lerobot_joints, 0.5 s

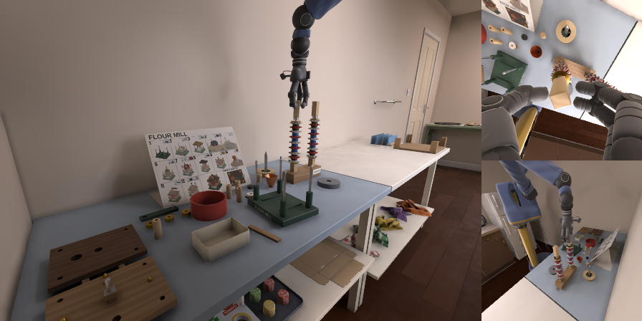R joints 33 132 -77 105 -48 25 -147, 147 -941 354, -1 1 -100, -71 -70 0, 42, tips 0 -33 158, 15 32 160, -15 31 160. Torso joints 797. Base. Camera 608 9 376, -19 -95 -25, -98 20 -1
{"j1.pos": 32.8, "j2.pos": 132.3, "j3.pos": -76.7, "j4.pos": 104.9, "j5.pos": -48.0, "j6.pos": 25.0, "j7.pos": -147.5, "grip.pos": 28, "thumb_x.pos": 0.0, "thumb_y.pos": -33.3, "thumb_z.pos": 158.4, "index_x.pos": 15.2, "index_y.pos": 31.7, "index_z.pos": 159.9, "middle_x.pos": -15.2, "middle_y.pos": 31.4, "middle_z.pos": 160.3, "t1.pos": 796.5, "forward.pos": 0.0, "left.pos": 0.0, "turn_left.pos": 0.0}

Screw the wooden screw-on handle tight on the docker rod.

{"j1.pos": 32.8, "j2.pos": 132.3, "j3.pos": -76.7, "j4.pos": 104.9, "j5.pos": -48.0, "j6.pos": 25.0, "j7.pos": -147.5, "grip.pos": 12, "thumb_x.pos": 0.0, "thumb_y.pos": -21.8, "thumb_z.pos": 158.5, "index_x.pos": 15.2, "index_y.pos": 21.4, "index_z.pos": 159.9, "middle_x.pos": -15.2, "middle_y.pos": 20.6, "middle_z.pos": 160.4, "t1.pos": 796.5, "forward.pos": 0.1, "left.pos": -0.1, "turn_left.pos": 0.0}
